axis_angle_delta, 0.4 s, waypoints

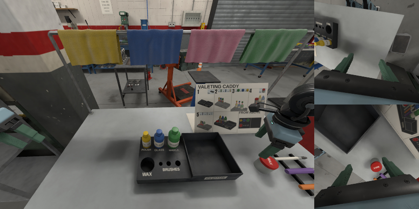R 395 -414 971, 0 0 -100, 83 -55 0, 88. L 417 410 1023, 1 -36 -93, 0 93 -36, 75. Base. Camera 195 -5 1336, 79 -4 -62, -5 -100 0

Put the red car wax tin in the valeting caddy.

right position: -2.0 -7.8 -1.4; rotation: -0.01 0.04 -1.00 10.3
left position: 0.0 0.0 0.0
base: 0.0 0.0 0.0
